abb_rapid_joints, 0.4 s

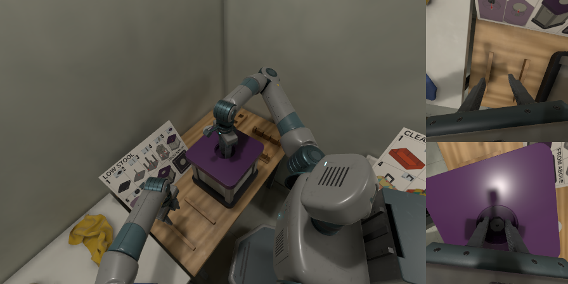R joints 106 65 -83 137 -70 99 -148, 396 -306 240, 0 0 -100, 68 -74 0, 42. L joints 108 15 -108 103 -76 73 -101, 551 1 141, 0 0 -100, -7 -100 0, 60. Torso joints 596. Base. Camera 260 227 1018, 21 -58 -79, -96 -28 -5
T_ROB_R: MoveAbsJ [106.5,65.0,-83.3,137.0,-69.7,99.3,-148.5], vmax, fine, tool0;
T_ROB_R: g_MoveTo 42.2;
T_ROB_L: MoveAbsJ [107.7,15.1,-108.4,102.7,-75.7,73.5,-101.3], vmax, fine, tool0;
T_ROB_L: g_MoveTo 60.5;
Set_torso [596.1];
Set_base [0.0,0.0,0.0];

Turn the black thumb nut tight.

T_ROB_R: MoveAbsJ [106.4,65.0,-83.3,136.9,-69.7,99.3,-148.7], vmax, fine, tool0;
T_ROB_R: g_MoveTo 2.2;
Set_base [0.1,0.0,0.0];
